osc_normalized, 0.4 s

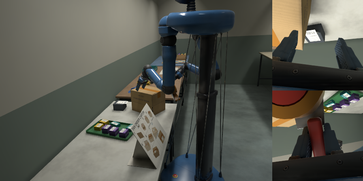R 302 -93 319, 42 69 -59, -86 51 -2, 26. L 483 124 281, 47 1 -88, -2 100 0, 75. Base. Camera -817 1428 850, 69 -66 -30, -71 -71 -7

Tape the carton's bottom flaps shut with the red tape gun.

[0.152, -0.297, -0.233, -0.037, 0.452, -0.594, 0.74, 0.000, 0.000, 0.000, 0.000, 0.000, 0.000, -0.60, 0.000, 0.000, 0.000]
